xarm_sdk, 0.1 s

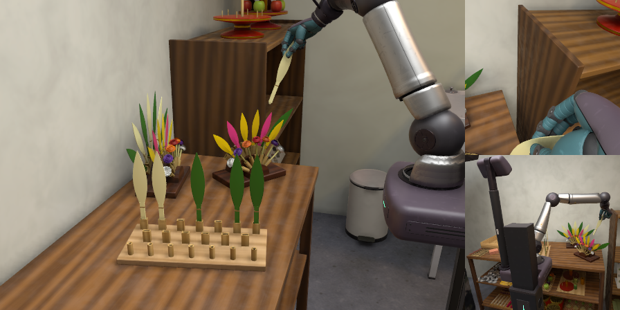R 480 -434 400, 30 35 -88, 75 -67 -1, 0, tips 17 43 122, 21 55 123, 4 53 120, -10 40 67, -22 39 60. Base. Camera 213 1055 619, 28 -89 -35, -96 -29 -1
arm.set_servo_cartesian([480.5, -434.3, 399.6, -179.3, -27.8, 48.0])
arm.set_gripper_position(0)
arm.move_thumb(17.1, 42.9, 122.4)
arm.move_index(20.8, 55.5, 123.1)
arm.move_middle(4.4, 53.3, 120.3)
arm.move_ring(-9.8, 40.1, 66.6)
arm.move_little(-21.6, 39.3, 60.1)
base.move(0.0, 0.0, 0.0)

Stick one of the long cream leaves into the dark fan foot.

arm.set_servo_cartesian([473.9, -487.7, 366.6, -181.6, -32.3, 54.9])
arm.move_thumb(18.6, 65.0, 111.1)
arm.move_index(20.1, 44.0, 118.0)
arm.move_middle(4.5, 44.1, 115.1)
arm.move_ring(-9.9, 40.1, 66.8)
arm.move_little(-21.4, 39.3, 60.2)
base.move(-0.1, -0.1, 0.0)
